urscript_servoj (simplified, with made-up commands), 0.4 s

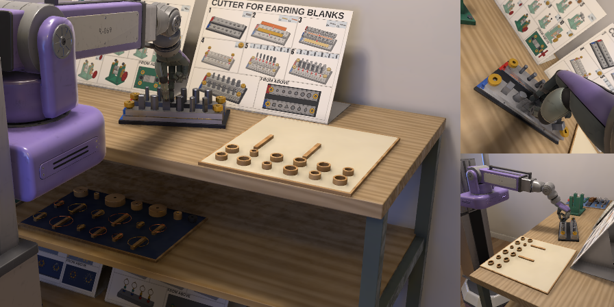R joints -5 83 48 11 -51 -22, 660 90 77, -5 -5 -100, 92 37 -7, 2, tips 15 36 122, 24 55 121, 6 51 123, -8 29 68, -17 30 61. Torso joints 702. Base. Camera -864 -854 626, 83 42 -37, 45 -89 1
servoj([-0.0836, 1.4434, 0.048, 0.1849, -0.8880, -0.3861])
rq_move(249)
set_thumb([0.015, 0.036, 0.122])
set_index([0.024, 0.055, 0.121])
set_middle([0.006, 0.051, 0.123])
set_ring([-0.008, 0.029, 0.068])
set_little([-0.017, 0.030, 0.061])
set_torso([0.702])
set_base([0.000, 0.000, 0.0000])

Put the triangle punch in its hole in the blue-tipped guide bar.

servoj([-0.0805, 1.4408, 0.050, 0.1990, -0.8902, -0.4146])
rq_move(255)
set_thumb([0.015, 0.042, 0.120])
set_index([0.023, 0.052, 0.120])
set_middle([0.006, 0.047, 0.120])
set_ring([-0.008, 0.029, 0.067])
set_little([-0.017, 0.031, 0.061])
